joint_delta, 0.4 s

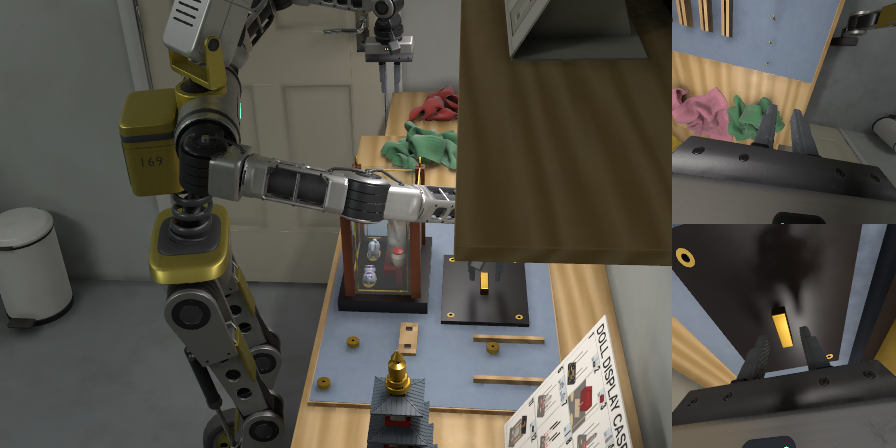R joints 80 18 -110 43 -66 59 -60, 596 -153 57, 5 25 -97, -98 21 0, 42. L joints 126 53 -123 93 110 -86 111, 463 310 304, 0 0 -100, -98 21 0, 20. Torso joints 466. Base. Camera 217 -1664 1186, 4 84 -54, 99 -8 -6

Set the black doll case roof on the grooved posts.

R473483505462501491478497 B500500500
